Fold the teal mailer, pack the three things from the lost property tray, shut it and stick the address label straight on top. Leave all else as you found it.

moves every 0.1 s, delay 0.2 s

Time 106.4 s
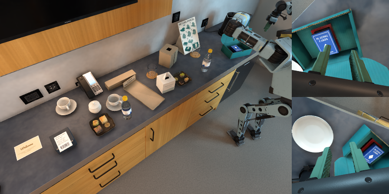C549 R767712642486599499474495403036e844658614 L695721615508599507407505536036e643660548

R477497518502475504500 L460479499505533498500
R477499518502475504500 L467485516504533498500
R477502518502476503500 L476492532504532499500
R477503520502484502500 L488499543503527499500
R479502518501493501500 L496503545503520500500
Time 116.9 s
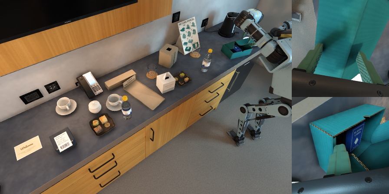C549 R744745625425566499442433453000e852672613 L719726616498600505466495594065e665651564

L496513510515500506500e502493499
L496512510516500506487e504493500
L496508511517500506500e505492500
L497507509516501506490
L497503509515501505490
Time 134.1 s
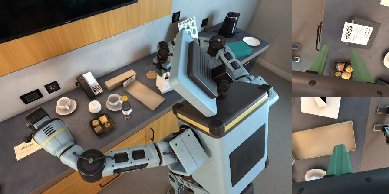C549 R518709483500600500576500435000e595648480 L379704361495600508443491581042e443660311

Le498509500
hold
Re499500500 Le499510501
hold
Re500499500 Le499509502
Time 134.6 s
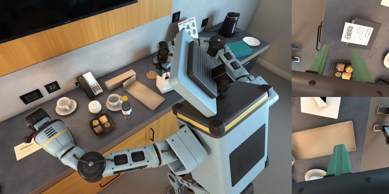C549 R518709483500600500576500435000e595647480 L379704361494600508443490582042e443665312

hold
Re500500500 Le499510503
hold
L500501500e499511504
Le499511504
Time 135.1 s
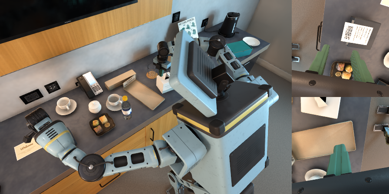C549 R518709483500600500576500435000e595647480 L379704361495600508443491582042e442669313

hold
Le500509503
hold
Le500512505
hold
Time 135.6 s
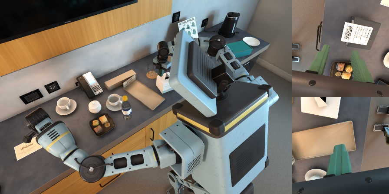C549 R518709483500600500576500435000e595647480 L379704361494600508443490582042e442674315

Le499511507
Le499512508
Le500512508
Le500511508
Le500511509
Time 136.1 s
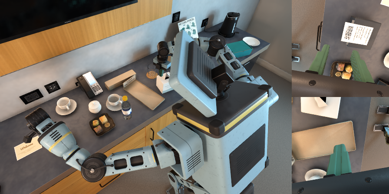C549 R518709483500600500576500435000e595647480 L379704361494600508443490582042e441680318

L501504499501500501500e502515503
L502508498505500503500e505515488
L503512496508499505500e508515474
L503512495509499506500
L504512497508500506500
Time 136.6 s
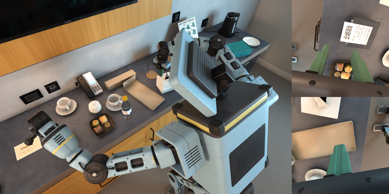C549 R518709483500600500576500435000e595647480 L379707360490598514443482580042e443687315

L504512498508500506500e513508470
L504513499509500506500e514513474
L503514499510500507500e516524480
L503517498511500508500e518535487
L502518497511500508500e520538491
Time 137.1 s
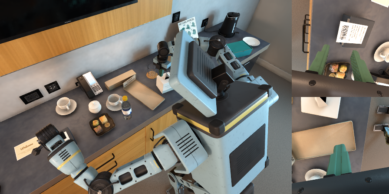C549 R518709483500600500576500435000e595647480 L381714359478593530447462576042e450695300

L502517496511499508500
L501523499515499510500
L500533501521500515500
L498539501524499518500
L497539501524498518500
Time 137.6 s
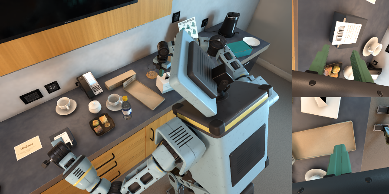C549 R518709483500600500576500435000e595647480 L382724359464578551454438564042e460712297

L494536507517499513500
L489532515508499506500e510519521
L486521520e495506521
L487512519500500500500e490500516
L489504514e490497511
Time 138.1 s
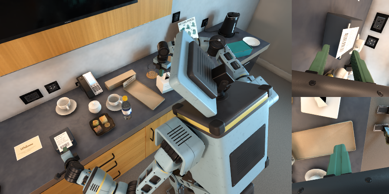C549 R518709483500600500576500435000e595647480 L377744364449550570470413540042e478736306

L493502510
L495499507
L498500503500500500460
L500500500500500500460
L501500500500500500467
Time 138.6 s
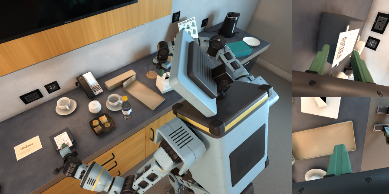C549 R518709483500600500576500435000e595647480 L374745369449550570470413540033e475735310

L500500500
L500500500
hold
hold
hold
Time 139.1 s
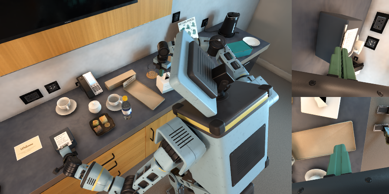C549 R518709483500600500576500435000e595647480 L374744370448549570471413540001e475735310

hold
L500500499
L501495499
L501489498
L503482497
L502473497
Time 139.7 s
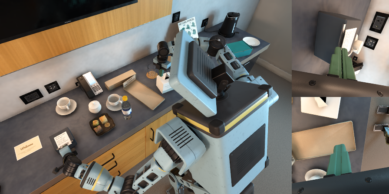C549 R518709483500600500576500435000e595647480 L373743370448549570471413540000e474734309

L501467499
L502458502e488489498
L505451505
L509447509
L514448512
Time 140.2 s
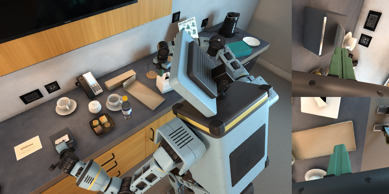C549 R518709483500600500576500435000e595647480 L375725369448550569470413540000e469729306

L522456518
L531465525e494496505
L537476530
L541484533501501500500
L543490535
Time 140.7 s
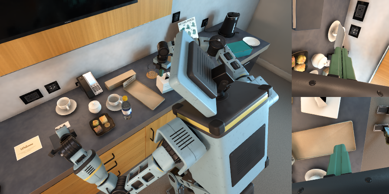C549 R518709483500600500576500435000e595647480 L385703377448550569470414541000e464724306

L543494536502501501500e504510513
L542496537503501501500e504512517
L542497538503501501500e502509519
L541496538502501502500e500507521
L541495538502501502500e499506525
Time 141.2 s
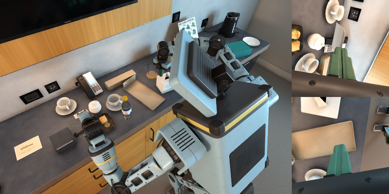C549 R518709483500600500576500435000e595647480 L410697397448548571471412538000e465728314

L541496539502500501500e498505529
L540496539502500501500e499505533
L541496538502501501500e502506537
L542496537502501501500e504506539
L542496537502501502500e507505541
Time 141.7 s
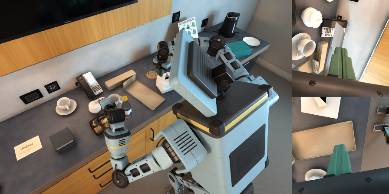C549 R518709483500600500576500435000e595647480 L432695418446543572474410535000e465731331

L542496537502501502500
L543496535502501501500
L545495533502501501500
L546494531503500501500
L546492530503500501500
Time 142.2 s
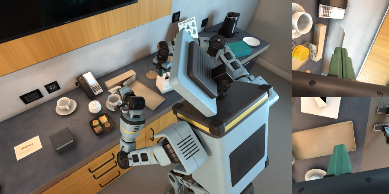C549 R518709483500600500576500435000e595647480 L455693437446539575477408532000e470733354

L548489526502501501500
L551486520502501502500
L537489512
L516495505
hold
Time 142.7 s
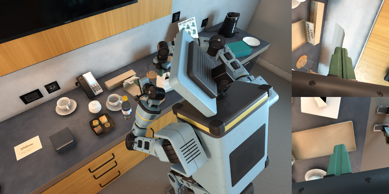C549 R518709483500600500576500435000e595647480 L481687451445534577480406528000e481730375

hold
hold
hold
B500499499
B501497496
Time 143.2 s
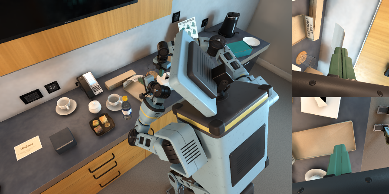C549 R518709483500600500576500435000e595647480 L483686451445534576480406528000e481730375

B502494490
B504491483
B505487477
B506483471
B507479465
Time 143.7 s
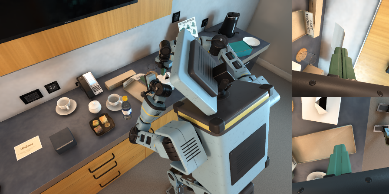C549 R523709487500600500574500433000e600647481 L487686456448534578481406528000e483730380

B508476459
B509473454
B509471450
B510468446
B511466442
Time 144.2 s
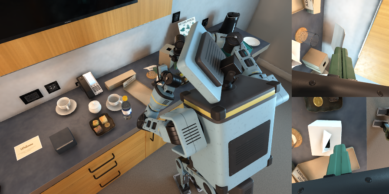C549 R553709506500600500562500422000e632647489 L512687481461534585486406531000e499730410

B511464439
B512463437
B512462435
B512461433
B512460432
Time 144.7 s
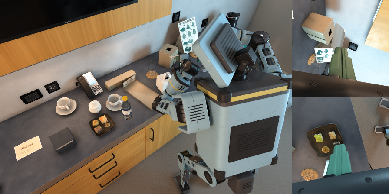C549 R601709524500600500543500410000e675647490 L556687509481534592493406534000e527730444

B512460433
B512460433
B512461434
B512463436
B511464439
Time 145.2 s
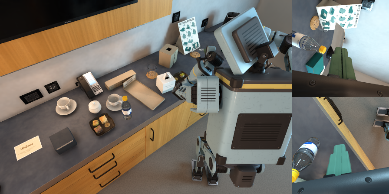C549 R658709531500600500519500402000e720647479 L610687528505534594502406534000e566730472

B511466443
B510468446
B509471450
B509474454
B508477460
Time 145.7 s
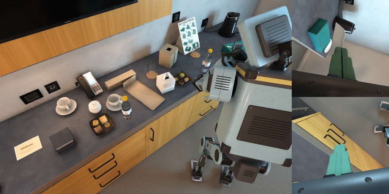C549 R703709526500600500499500400000e750647465 L656687533523534591509406533000e596730486

B507479465
B506483471
B505487477
B503490483
B502494489
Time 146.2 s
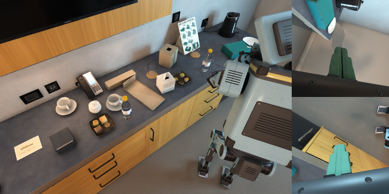C549 R737709517500600500483500401000e774647448 L691686531537534586514406531000e626730493

B502497496
B506497500
B515492500
B526486500
B536481500
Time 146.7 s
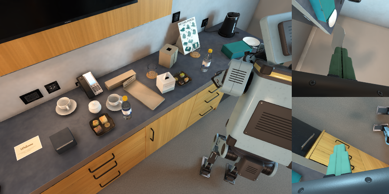C549 R742709515500600500481500402000e779647448 L697686530539534585514406531000e632730495

B544477500
B551473500
B555471500
B557470500
B557470500
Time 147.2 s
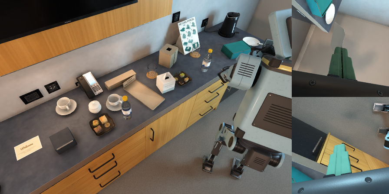C549 R763709531500600500481500402000e801647465 L718686546539534585514406531000e654730512

B555471500
B550473500
B544476500
B536481500
B526486500
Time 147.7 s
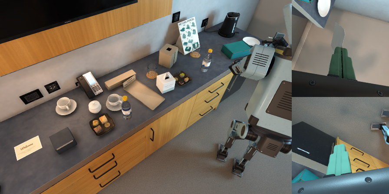C549 R790709551500600500481500402000e827647484 L745687566539534585515406531000e680730531

B516492500
B507496501
B504497506
B509494517
B516490529
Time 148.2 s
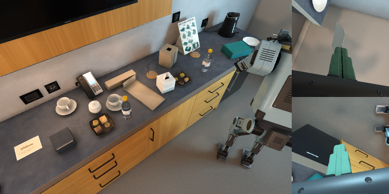C549 R800709558500600500481500402000e834647490 L754687573539534585514406531000e687730537

B524485540
B530482549
B535479558
B539477565
B542475571
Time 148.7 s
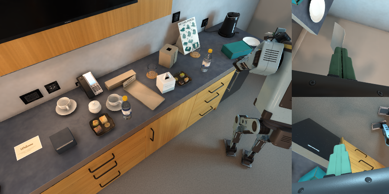C549 R793709575500600500495500400000e837647517 L746686584527534590510406533000e684730539

B545474575
B547473578
B547473579
B546474578
B544475574
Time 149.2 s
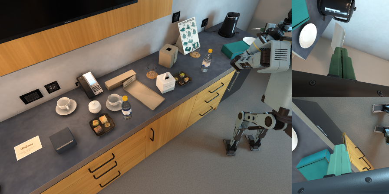C549 R774709607500600500523500403000e832647564 L726686602501534594500406534000e679730542

B542476570
B538478565
B533480557
B528483548
B523486538
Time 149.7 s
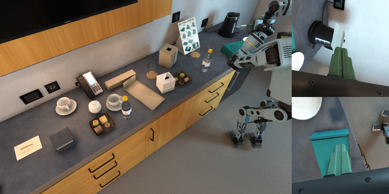C549 R748709631500600499548499412000e816647603 L703687614476534591491406533000e674730544

B516490528
B509494517
hold
hold
hold
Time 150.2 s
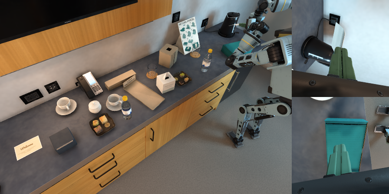C549 R735709639500600500557500418000e808647616 L692687617466534588488406532000e672730544

hold
hold
L511514501
L522527502
L527533503500501500500
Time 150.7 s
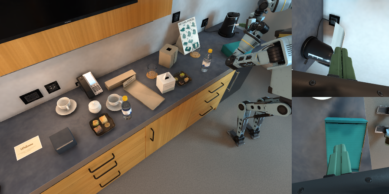C549 R735709639500600500557500418000e808647616 L693687617466534588488406532000e673731543

L527533503
L526533503
L527533503
L526533503500501500500
L524534503
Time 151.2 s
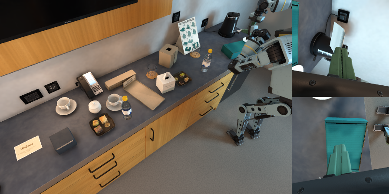C549 R735709639500600500557500418000e808647616 L707705619467534588488406532000e680739536

L519536502500501500500
L515539501
L508541501
L503540500500501500500e494507482
L501532497e493504485
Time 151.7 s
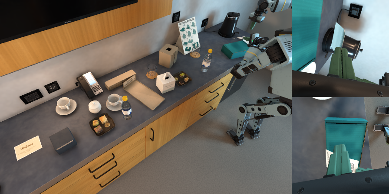C549 R735709639500600500557500418000e808647616 L718725620468534588488406532000e684745527

L502522494
L503517494
L502517494
L501515495
L501513496
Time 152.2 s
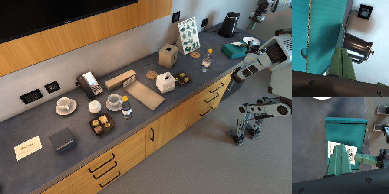C549 R735709639500600500557500418000e808647616 L719739618468534589489406532000e682747520

L501505498
L501499500499500500510
hold
L500499500
hold
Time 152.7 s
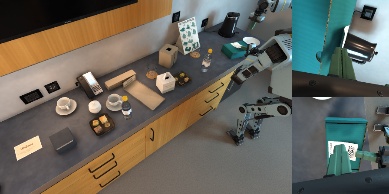C549 R735709639500600500557500418000e808647616 L719742617468534588489406532007e682748519

hold
hold
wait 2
L500499499
hold
L500500499
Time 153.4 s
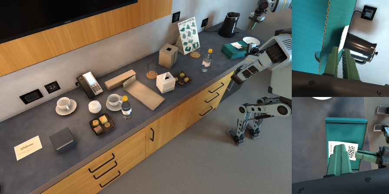C549 R735709639500600500557500418000e808647616 L719742617468534588489406532010e682748519

hold
hold
R489517499500504500500 L491499485
R478535498500507500500 L481496472499501500500
R473543496500508500500 L469488478492503498500e468493488
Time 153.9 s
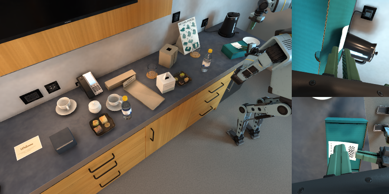C549 R735709639500600500556500417000e807649616 L719742616468534588489406532010e680748517

R473541498501509500500 L462479492485506496500
R475541499501509500500e469521495 L459477500481508496500
R475541498500509500500 L456480502480509496500
R474540497500509500500 L455482502480509496500
R475540497501508500500 L455484503480508495540
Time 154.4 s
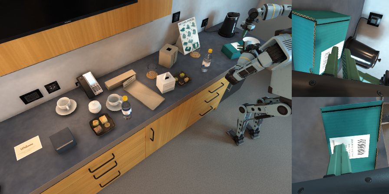C549 R721732638500600500542500409000e791662615 L700734608479555581489417554010e661739517

R485533499 L455485503480508495500
R495522500 L458485502481508496500
R500503501500500501500 L475490501488505497500
R502493497 L492497501
R507491482e513483506
